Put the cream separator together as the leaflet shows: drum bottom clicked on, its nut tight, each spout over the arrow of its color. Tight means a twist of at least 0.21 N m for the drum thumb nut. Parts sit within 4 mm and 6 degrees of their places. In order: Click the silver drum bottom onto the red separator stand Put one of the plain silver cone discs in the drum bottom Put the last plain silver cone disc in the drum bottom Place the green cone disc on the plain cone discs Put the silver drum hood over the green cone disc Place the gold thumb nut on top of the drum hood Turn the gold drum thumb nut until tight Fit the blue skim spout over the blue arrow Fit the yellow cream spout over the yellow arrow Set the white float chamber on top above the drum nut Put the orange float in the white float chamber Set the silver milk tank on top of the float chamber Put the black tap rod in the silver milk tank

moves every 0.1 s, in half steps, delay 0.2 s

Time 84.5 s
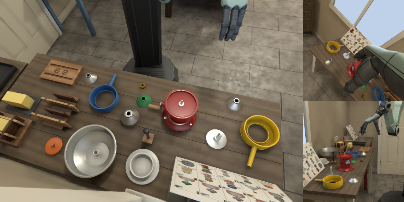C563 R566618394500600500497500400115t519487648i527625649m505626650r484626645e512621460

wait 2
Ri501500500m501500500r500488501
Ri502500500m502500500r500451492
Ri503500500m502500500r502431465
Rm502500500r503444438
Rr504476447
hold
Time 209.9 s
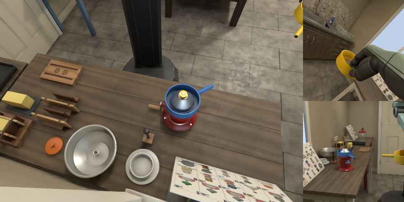C563 R665632442517594469545465418000t519546648i531565650m508566650r487551568e561628486

B500500479
R498498498498502500500 B500500472
B500500466
R498498500 B500500460
R498498500 B500500454
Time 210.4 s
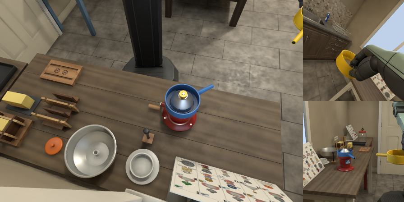C563 R661632431515594468540465415000t519546648i531565650m508566650r487551568e560628481

B500500449
R498498498 B500500445
Rt504526490m498487493r499501500 B500500441
B500500438
B500500436
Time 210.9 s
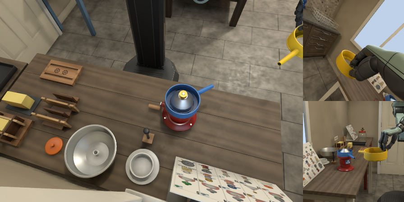C563 R643632398509594466524465409000t519546648i531565650m508566650r487551568e553628465

B500500434
B500500433
R498496501 B500500433
B500500433
R498498501 B500500435
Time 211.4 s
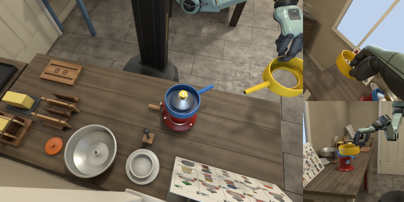C563 R610632359500594465500465406001t519546648i530565650m507566650r486552568e540628447

B500500437
B500500440
B500500444
B500500447
R501498502 B501500452
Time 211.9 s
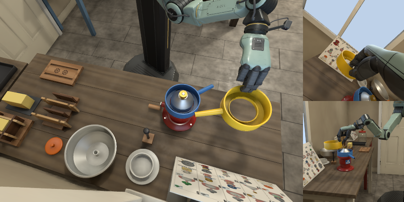C563 R569632330491594466477465409000t519546648i530565651m507566650r486552568e522628433

B501500458
R501498502 B500500464
B500500469
R503496503 B500500476
B500500483
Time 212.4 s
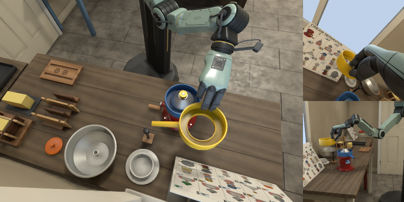C563 R536633316486594468462465415000t519546648i530565651m507566650r486552568e508628425

R503498503 B500500490
B499500496
B495500496
B489500491
B483500485
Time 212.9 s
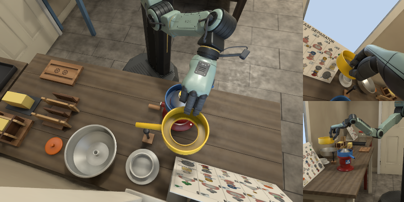C563 R525632313484594469457465417001t519546648i530565651m507566650r486552568e503628424

B476501480
B470501474
R499498502 B464501470
B458501465
B453502460
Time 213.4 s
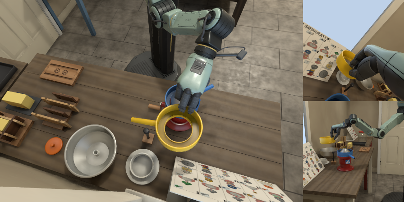C563 R521632315482594470451465420000t519546648i530565651m507566650r486552568e507628427

R502496501 B449502456
B446502454
B443503450
B440503447
R499498502 B438503447
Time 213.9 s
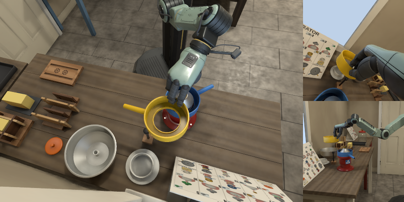C563 R513632323477594473439465429001t519546648i530565651m507566650r486552568e517628435

B437503446
B436503445
B437503446
B438503446
Rt503525490 B440503448
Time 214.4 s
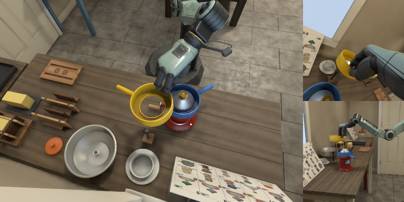C563 R504632334472594478426465443000t519546648i530565651m507566650r486552568e531628443

B443503451
B446503454
B450503457
B455502461
R500500500 B459502467
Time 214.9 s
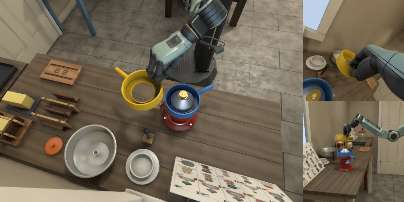C563 R498632346468594484416465459001t519546648i530565651m507566650r486552568e546628448

B464502471
R500498500 B471501475
B477501482
B483501486
R500500500 B490501491
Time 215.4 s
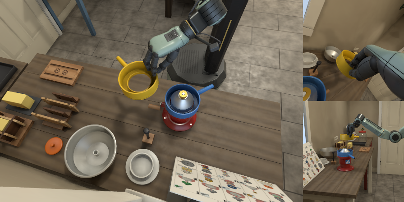C563 R496632354466593489411465470000t519546648i530565651m507566650r486552568e556628449

hold
hold
hold
hold
hold
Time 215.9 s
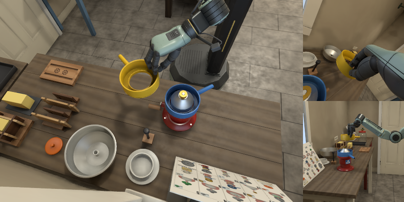C563 R496632355466594490411465472000t519546648i530565651m507566650r486552568e560628449

hold
hold
hold
hold
hold
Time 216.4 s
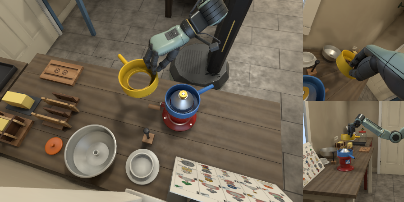C563 R496632356466594490411465473000t519546648i530565651m507566650r486552568e559628449

R510484499 B500500500
R522472495
R551472485500502502500
R579484480500504502500
R595494475500506500500
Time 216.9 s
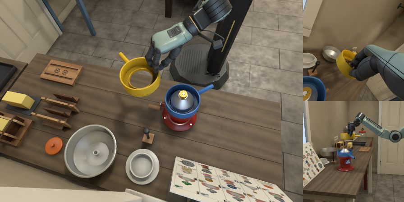C563 R499629355466594490410465473000t519546648i530565651m507566650r486552568e560627448

R601502472500508500500
R601506472500508502500
R599512475502506500500
R593520477500504500500t502525490i497484493
R581530480500504500500
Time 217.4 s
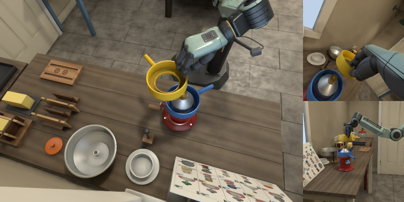C563 R525629347465593492409464479000t519546648i530565650m507566650r486552568e574621443

R553536485
R524532493
R506518500
hold
hold
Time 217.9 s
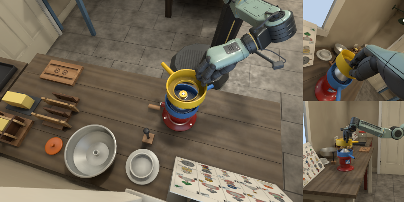C563 R541638343466594493408465481000t519546648i532564650m507566650r486552568e584616441

hold
hold
R496508498502506506500
R496518498505510512500
R500530500
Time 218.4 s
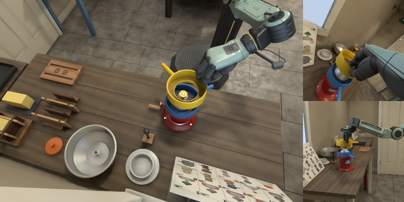C563 R540638343465594493408465481000t519546648i532564650m507566650r486552568e584617441

R500540502
R498540502500500502500
R498534500
R502526500m500486492
R502522502
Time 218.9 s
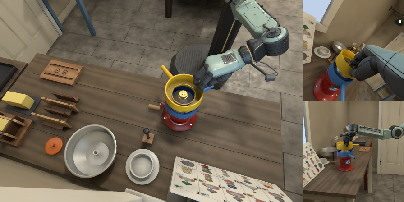C563 R540648343461592497409461484000t519546648i532564650m507566650r486552568e585614440

R502520502
R500516502
R500508500
hold
hold
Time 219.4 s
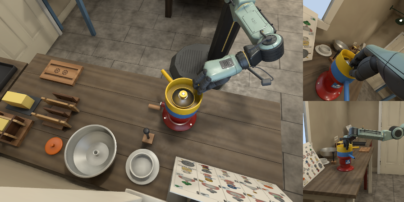C563 R540654343461592497409461484000t519546648i532564650m507566650r486552568e585615441

hold
R500498502500500500500t501513496i498492497m500493496
Rt500499500i500499500m500499500
Ri500501500m500501500
hold
R500500500t500500499i500501499m500501499
hold
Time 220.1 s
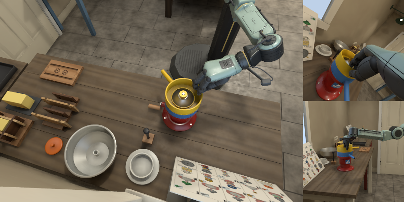C563 R540654343461592497409461484004t519543649i532566651m507568651r486552568e585615441

Rt500496500i500505500m499504500r500500501
Rt501491501i501511500m500508500r500498505
Rt501488501i499513500m501510500r501497508
Rt501489500i499511500m501511500r501497508
Rt500490500i499510500m501510500r500499506
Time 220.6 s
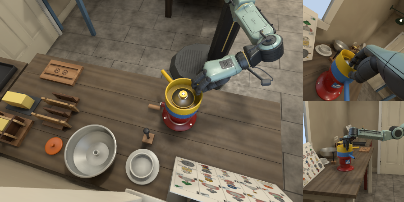C563 R540654343461592497409461484018t519537649i532574650m507574650r486550571e585615440

Rt500490500i499510500m500510500
Rt500490500i499510500m500510500r500500502
Rt500489500i500510500m500511500
Rt500489500i500510500m500511500
Rt500489500i500511500m500511500
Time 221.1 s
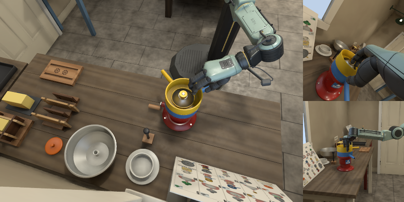C563 R540654343461592497409461484052t519520649i530591650m508591650r486548579e585615440

Rt500489500i500511500m500510500
Rt500489500i500510500m500510500
Rt500489500i500510500m500511500
Rt500489500i500510500m500511500
Rt500490500i500509500m500511500
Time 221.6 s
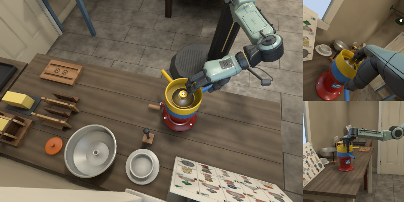C563 R540654343461592497409461484088t519502649i531609650m508609650r487548579e585615441

Rt501490498i500510499m500510499
Ri500507499m500508500
Ri500504499m500504500
Rt500499500
hold
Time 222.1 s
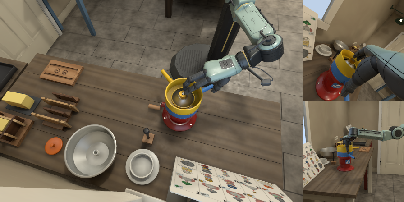C563 R540654343461592497409461484115t520487648i531624649m508625650r487548579e585615441

hold
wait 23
R500492500
R500478500
R500468500
R500464502
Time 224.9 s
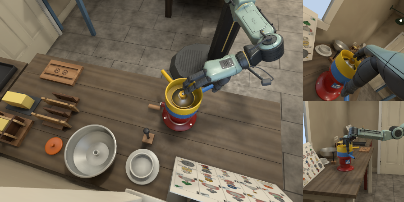C563 R540653343461592497409461484115t520487647i531625649m508626650r487548579e585615440

R500474502
R500488500
hold
hold
hold
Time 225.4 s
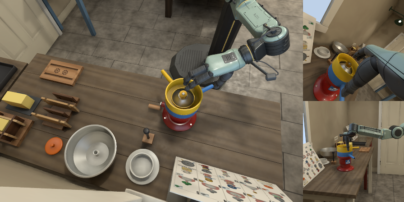C563 R540646343461592497409461484115t520487647i531625649m508626650r487548579e585614440

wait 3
B504500503
B509500508
B515500512
B520500516
B525500521
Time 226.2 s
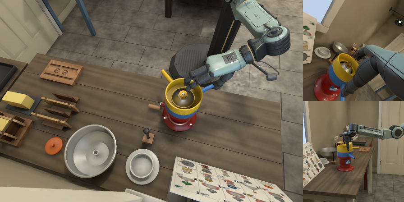C563 R540646343461592496410461483115t520487647i531625649m508626650r487548579e584614440

R500500500 B530501525
B536501529
B540501532
B544501536
R500500500 B548502540
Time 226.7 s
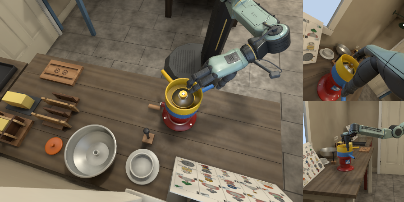C563 R543646341461592493412461475115t520487647i531625649m508626650r487548579e577614442

B552502543
B555502545
B558503547
B560503550
B562503550
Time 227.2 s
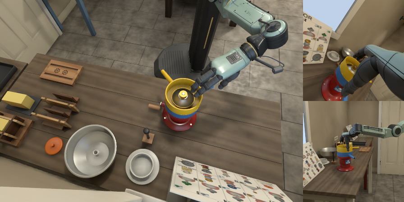C563 R546646339463592487416461462115t520487647i531625649m508626650r487548579e565614444

R500500500 B564503551
B564503553
B565503553
B565503553
B564503553
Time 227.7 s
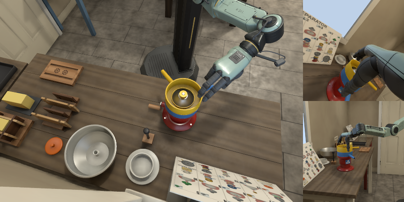C563 R550646337466592480426461446115t520487647i531625649m508626650r487548579e548614443

B563504552
B561503550
B559503547
B557503546
B554503544
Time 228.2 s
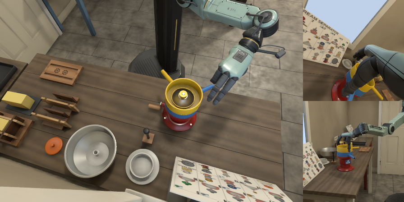C563 R556646336471592473438461432115t520487647i531625649m508626650r487548579e532614440

R500500500 B550503540
B547502537
B543502533
B539502531
B534502528
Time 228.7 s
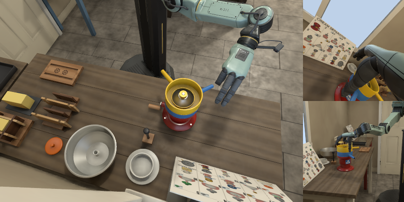C563 R560646335476592469451461422115t520487647i531625649m508626650r487548579e519614434

R500500500 B529501523
B524501517
R497500500 B519501513
B513501510
B507501505
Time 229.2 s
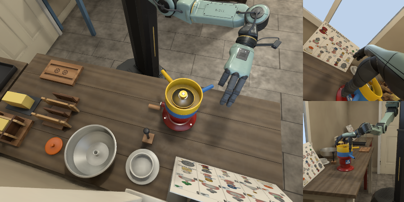C563 R563646335479592466459461418115t520487647i531625649m508626650r487548579e512614429

hold
hold
hold
hold
hold
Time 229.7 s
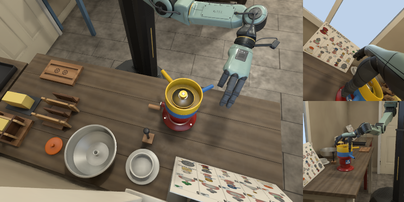C563 R562646335480592466460461417115t520487647i531625649m508626650r487548579e510615428

hold
hold
hold
hold
B500500500
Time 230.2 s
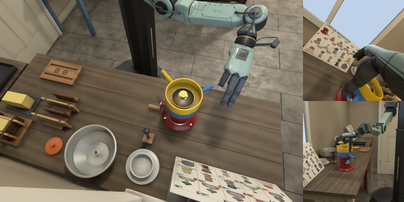C563 R563646335480592466461461417115t520487647i531625649m508626650r487548579e510615428

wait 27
R500496500
R495484497
R487470493502498499500
R466466483502496499500
R449470471502492499500
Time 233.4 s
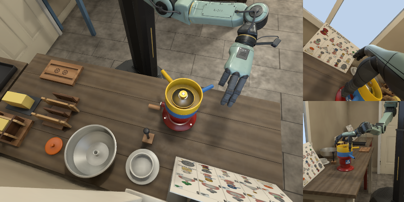C563 R562644335480592466461461417115t520487647i531625649m508626650r487548579e510614428

R433474461504490499500
R423480454506488498500
R413484449508486497500
R409488447509482495500
R405490445509480495500
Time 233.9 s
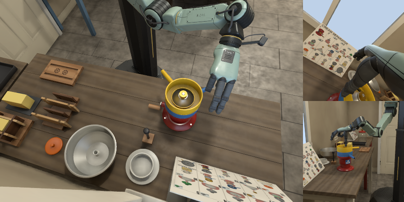C563 R546637325485594468469465412115t520487647i531625649m508626650r487548579e500626423

R405496445509478495500
R407502444510478497500
R407506444510478497500
R406512447510478497500
R409520447510478497500
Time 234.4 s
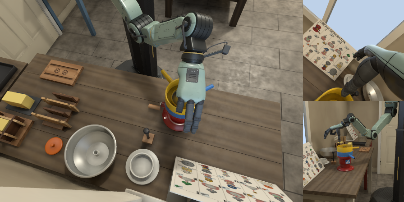C563 R520636310494597476487475404115t520487647i531625649m508626650r487548579e482635413

R411528446509478498500
R413538449510480500500
R420550451509482498500
R427562456507484499500
R435574463507488499500
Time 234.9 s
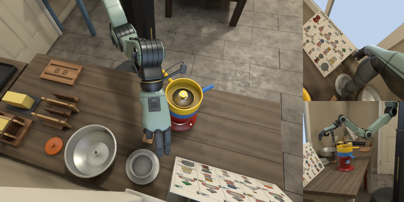C563 R496644296500599485507485401115t520487647i531625649m508626650r487548579e463636403

R444584468504490499500
R456592474503492500500
R467598481502494499500
R476600486502494499500
R485600491
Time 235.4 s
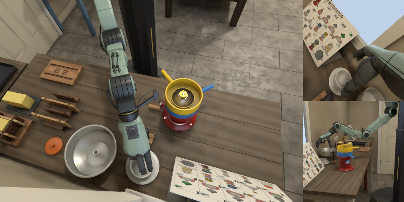C563 R480666287501600491518491402115t520487647i531625649m508626650r487548579e450638400

R491590495500498500500
R497566500500498500500
R501540502
R501518502
hold
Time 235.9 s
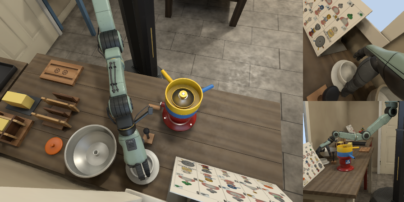C563 R477688285502600492521492403115t520487647i531625649m508626650r487548579e446641401

hold
hold
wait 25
R498508488
R494518477
R493530475
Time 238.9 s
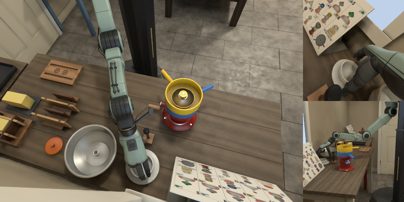C563 R477690285502600492521492403115t520487647i531625649m508626650r487548579e447642402

R494538479
R496536488
R498528497
R498516501
R498504501
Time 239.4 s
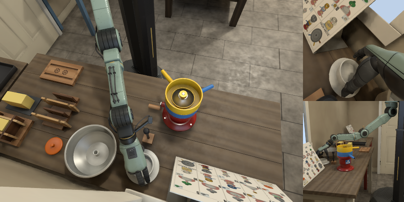C563 R476698279502600493521492403115t520487647i531625649m508626650r487548579e447634396

hold
hold
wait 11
Rt500506501i500495501m500498500
Rt500509501i500492501m500495500
Rt500508501i500493501
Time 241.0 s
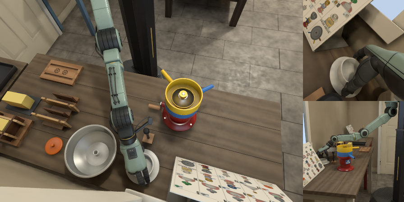C563 R476700279502600492521492403115t520487648i531625649m508625650r487548579e446635396

Rt499506500i500495500m500495500
Rt499505500i500495500m500495500
Rt500499500i500499500m500495500
Ri500501500m500495500
Rm500495500
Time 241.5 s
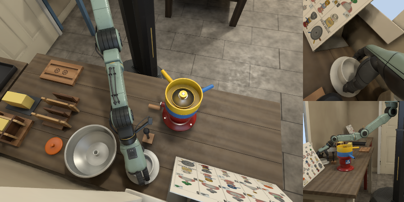C563 R476700279502600492521492403100t519497648i531615650m508617650r487548579e446635396

Rt500506501i500497500m500499500
Rt500516502i499493501m500495500r500501498
Rt500525502i499489502m500491500r500500496
Rt501525501i499488502m500488500
Ri499488501r500500497
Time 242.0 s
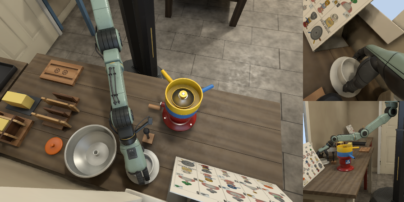C563 R476700279502600492521492403098t520498649i531614650m508615650r487549578e446635396

Rr500500497
Rr500500497
Rr500501497
Rr500501497
hold
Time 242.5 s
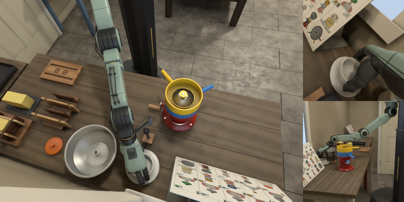C563 R476700279502600492521492403097t520498649i531614650m508615650r487548573e446635396

Rt500524501r500501497
hold
R500496500
R500482500r500502499
R500462500
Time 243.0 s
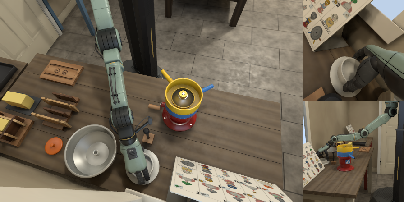C563 R476700279502600492521492403097t519498649i531614650m508615650r486550568e446635396

R501434502500498500500
R504414505
R506402508500498500500
R511400514500496500500
R516398520
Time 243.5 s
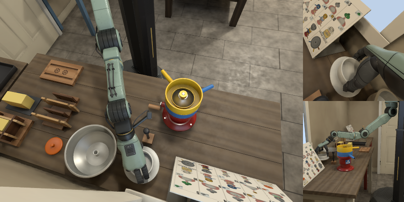C563 R476684280502600492522492403097t519498649i531614650m508615650r486552567e446636397

R521402527501496502500
R527406534503494500500
R532410541503494500500
R539418549500492500500
R545426556500490500500
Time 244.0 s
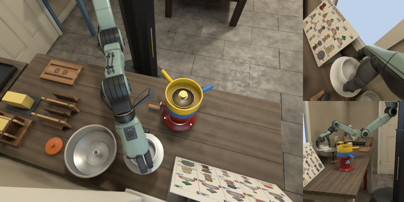C563 R482658287502600492526492404097t519498649i531614650m508615650r486552567e449636398

R549438565503490500500
R553446570503488500500
R558458574503488500500
R561468577503488500500
R562476578503486500500
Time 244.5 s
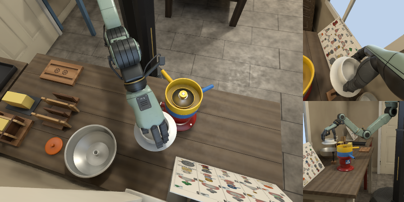C563 R494641304503600491534491407097t519498649i531614650m508615650r486552567e455638401

R563482580503486500500
R563490583502488499500
R563494583502490499500
R562502578503490500500
R555506569501492502500
